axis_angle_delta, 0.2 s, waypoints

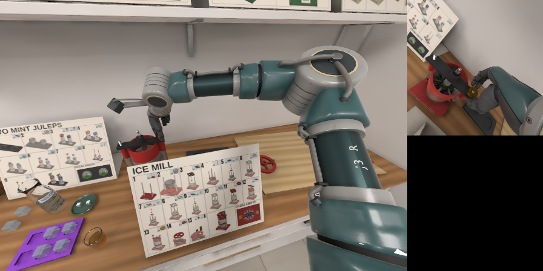R 570 35 268, 0 -1 -100, 97 25 0, 34, tips 15 22 124, 24 71 125, 6 72 126, -10 40 62, -21 39 56. Base. Head -14 37. Camera 138 -24 570, 77 -20 -61, -25 -97 0

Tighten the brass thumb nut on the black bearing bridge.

position: 0.1 0.0 0.0; rotation: 0.03 0.01 1.00 24.5; gripper: 3.4; thumb: 0.0 0.0 0.0; index: 0.0 0.0 0.0; middle: 0.0 0.1 0.0; ring: 0.0 0.0 0.2; little: 0.1 0.0 0.1
base: 0.0 0.0 0.0
